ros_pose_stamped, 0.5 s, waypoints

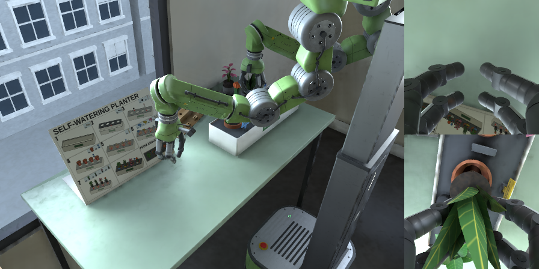R 391 14 1020, 1 0 -100, -97 -26 -1, 25, tips 19 -17 146, 18 24 146, -18 5 143, -18 -5 143. L 344 519 1000, 0 0 -100, -28 96 0, 16, tips 19 16 147, 18 -16 146, -18 -16 147, -18 16 146. Base. Camera -309 1069 1744, 54 -58 -61, -73 -68 0
right_pose: {position: {x: 0.3906, y: 0.0139, z: 1.0205}, orientation: {x: -0.793, y: 0.609, z: -0.005, w: 0.005}}
right_gripper: {position: 0.0253}
right_thumb: {thumb_x: 0.0188, thumb_y: -0.0173, thumb_z: 0.1457}
right_index: {index_x: 0.0184, index_y: 0.0241, index_z: 0.1459}
right_middle: {middle_x: -0.0184, middle_y: 0.0052, middle_z: 0.1431}
right_ring: {ring_x: -0.0184, ring_y: -0.0053, ring_z: 0.1430}
left_pose: {position: {x: 0.3438, y: 0.5190, z: 1.0002}, orientation: {x: 0.142, y: -0.990, z: -0.001, w: 0.002}}
left_gripper: {position: 0.0155}
left_thumb: {thumb_x: 0.0187, thumb_y: 0.0159, thumb_z: 0.1465}
left_index: {index_x: 0.0184, index_y: -0.0156, index_z: 0.1463}
left_middle: {middle_x: -0.0184, middle_y: -0.0160, middle_z: 0.1466}
left_ring: {ring_x: -0.0184, ring_y: 0.0158, ring_z: 0.1461}
base: {forward: 0.0000, left: 0.0000, turn_left: 0.000}

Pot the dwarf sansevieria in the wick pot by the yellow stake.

right_pose: {position: {x: 0.3898, y: 0.0146, z: 0.9647}, orientation: {x: -0.793, y: 0.609, z: -0.005, w: 0.008}}
right_gripper: {position: 0.0104}
right_thumb: {thumb_x: 0.0187, thumb_y: 0.0009, thumb_z: 0.1380}
right_index: {index_x: 0.0184, index_y: -0.0018, index_z: 0.1361}
right_middle: {middle_x: -0.0184, middle_y: -0.0123, middle_z: 0.1336}
right_ring: {ring_x: -0.0184, ring_y: 0.0119, ring_z: 0.1337}
left_pose: {position: {x: 0.3440, y: 0.5190, z: 1.0001}, orientation: {x: 0.142, y: -0.990, z: -0.001, w: 0.002}}
left_gripper: {position: 0.0158}
left_thumb: {thumb_x: 0.0188, thumb_y: 0.0154, thumb_z: 0.1457}
left_index: {index_x: 0.0184, index_y: -0.0152, index_z: 0.1462}
left_middle: {middle_x: -0.0184, middle_y: -0.0163, middle_z: 0.1465}
left_ring: {ring_x: -0.0184, ring_y: 0.0159, ring_z: 0.1461}
base: {forward: 0.0001, left: 0.0000, turn_left: 0.000}
